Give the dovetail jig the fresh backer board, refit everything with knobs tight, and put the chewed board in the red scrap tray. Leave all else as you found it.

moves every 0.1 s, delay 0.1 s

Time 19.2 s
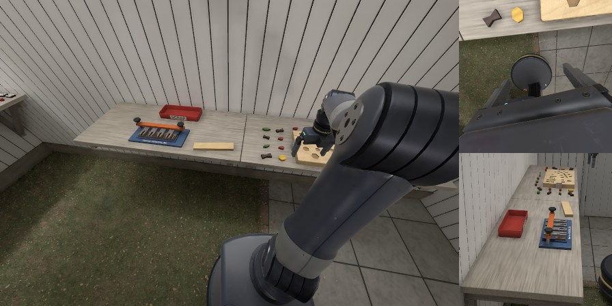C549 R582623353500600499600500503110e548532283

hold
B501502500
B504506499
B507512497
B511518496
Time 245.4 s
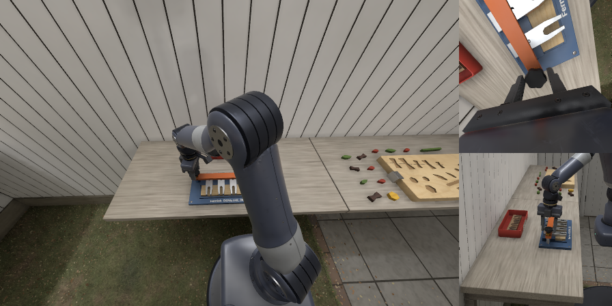C549 R463652351500600500495500400048e507543298

R501500500500441500500
R501499500500441500500
R501499499500441500500
R501499499500440500500
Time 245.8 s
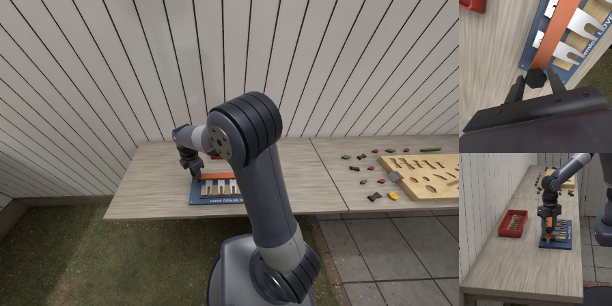C549 R463652351500600499574499433048e507543298

R501499499500440500500
R501499500500440500500
R501499500500441500500
R501500499500440500500
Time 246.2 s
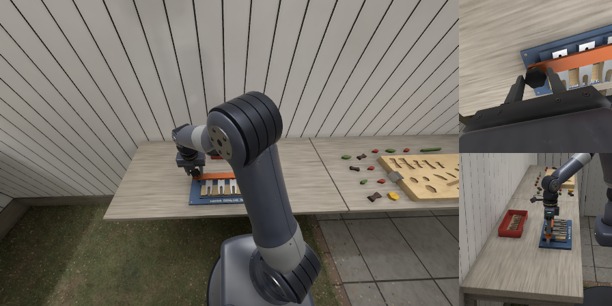C549 R463652351500600499599500516048e507543298

R501500499500441500500
R501499499500441500500
R501499500500441500500
R501499500500440500500
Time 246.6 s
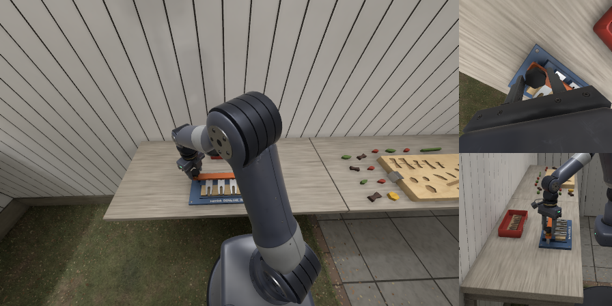C549 R463652351501600499549500587048e507543298

R502500500500441500500
R502499499500440501500
R501499499500441501500
R501499500501441500500
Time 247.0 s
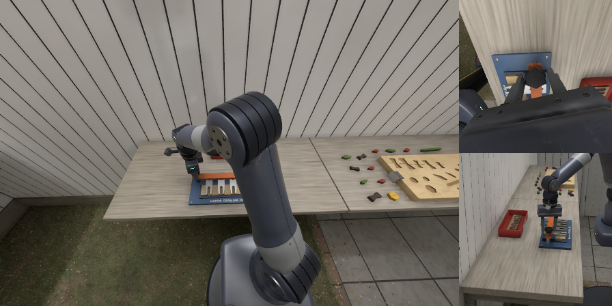C549 R463652351500600499463501593048e507543299

R501500500501441500500
R501499499500440500500
R501499499500442500500
R501499500500440500500
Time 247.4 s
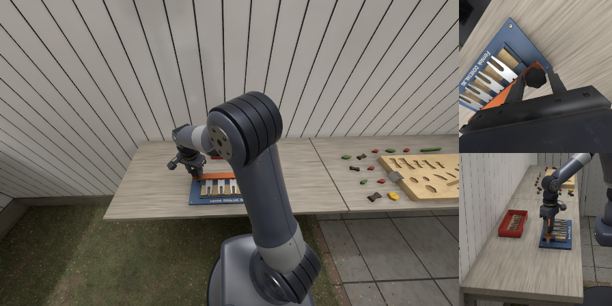C549 R463652351500600499405501530048e507543298

R501499500500443500460
R501499499500464500460
R501500499500491501460
R502500499500522501490
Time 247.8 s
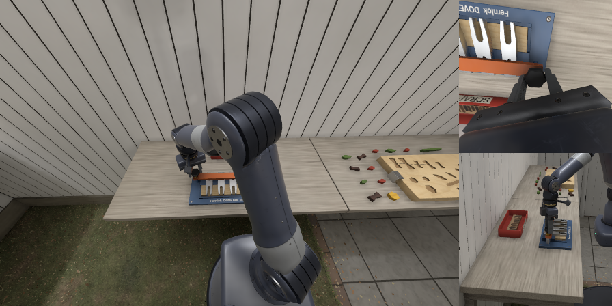C549 R463652351501600499410500457039e507543298

R502500499500547500490
R502500499500559500490
R501500499500561500500
R501500499500560500500
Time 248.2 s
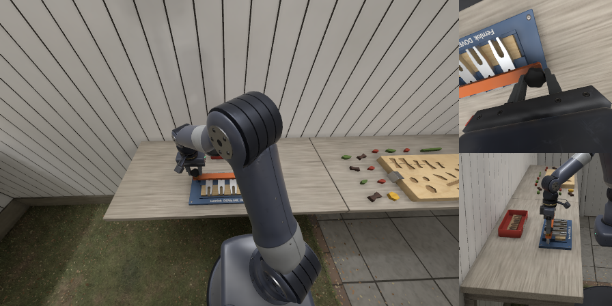C549 R463652351500600500401500510039e507543298

R501500499500560500500
R501500499500560500500
R501500499500560500500
R501500499500559500500
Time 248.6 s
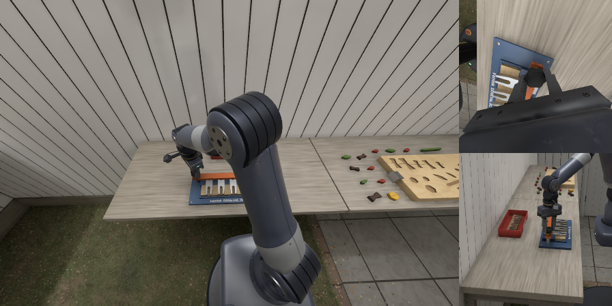C549 R463652351501600500447501585039e507543298

R501500499500559500500
R501500500500559500500
R501500500500560500500
R501500500500560500500
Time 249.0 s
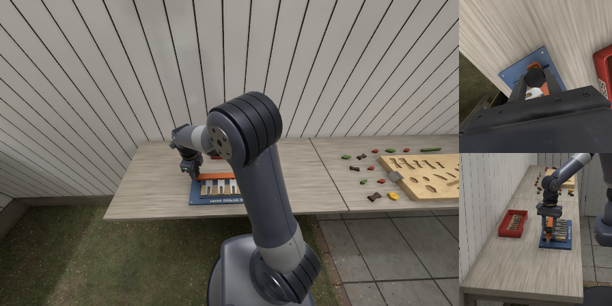C549 R463652351501600499532500595039e507543298

R501500500500559500500
R501500500500561500500
R501500500500560500500
R501500500500560500500
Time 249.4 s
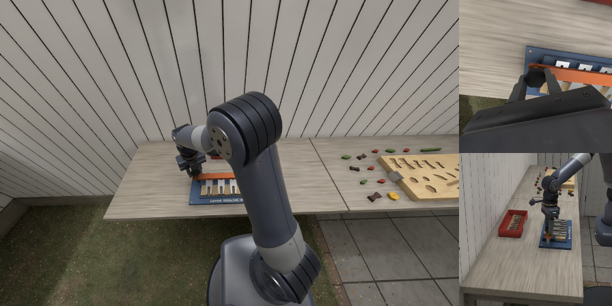C549 R463652351501600499594500534039e507543299

R501500500500559500500
R502500500500560500500
R502500500500561500500
R502500500500560500500
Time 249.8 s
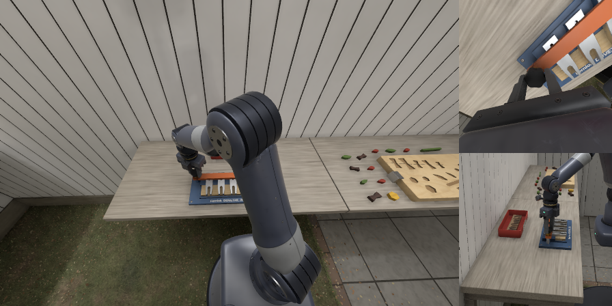C549 R463652351500600499585499448039e507543299

R502500500500560500500
R502500500500561500500
R502500500500560500500
R502500500500560500500
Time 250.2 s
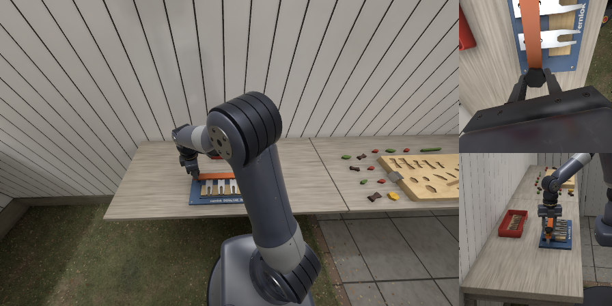C549 R463652351500600499512499401039e507543299

R502500500500556500500
R502500499500535500500
hold
R502500499500502500500
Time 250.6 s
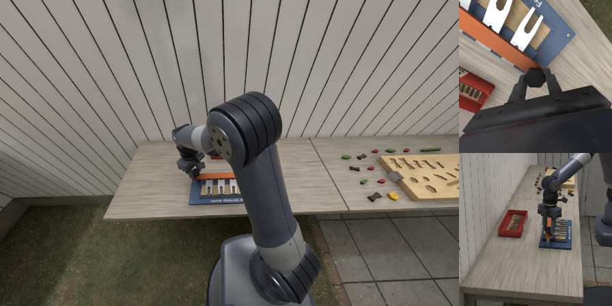C549 R463652351500600500441500419039e507543299

hold
hold
R502500499500498500510
R502500499500493500500
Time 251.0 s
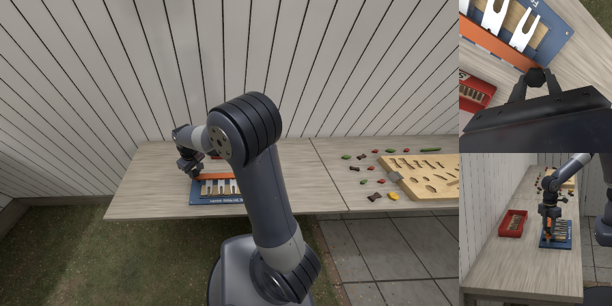C549 R463652351500600500440500420039e507543298

R501499500500474500500
R501499500500453500500
R501499499500442500500
R501499499500441500500
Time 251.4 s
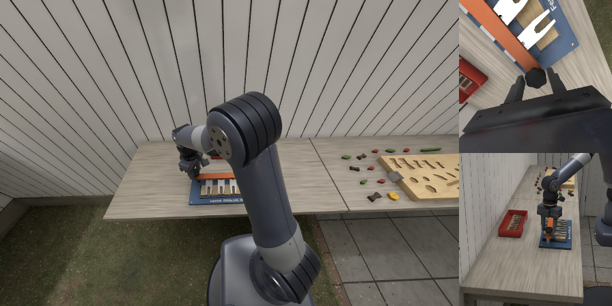C549 R463652351501600499474500403049e507543299

R501499500500440501500
R501499500500441501500
R501499499500441500500
R501500499501440500500
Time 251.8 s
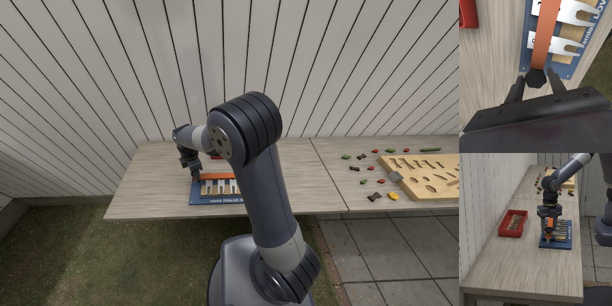C549 R463652351500600499558499419049e507543299

R501500500500440500500
R501499500500441500500
R501499500500440500500
R501499499500440500500
